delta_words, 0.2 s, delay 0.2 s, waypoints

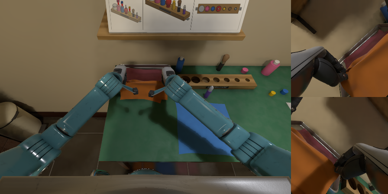R 92 517 418, 0 96 29, 1 -29 96, 0, tips 15 47 122, 22 54 126, 4 55 123. L -106 517 431, 0 96 28, -1 28 -96, 0, tips 18 -33 124, 21 -47 125, 4 -45 125. Base. Head 0 57. Camera 1361, 0 84 54, 100 0 0

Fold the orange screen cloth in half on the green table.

R right 1 down 12 away 28 tipaway 1t505527485i497475487m500497498 L down 12 away 27 tipaway 1t502467484i496523487m502510494 B500500500 E501500
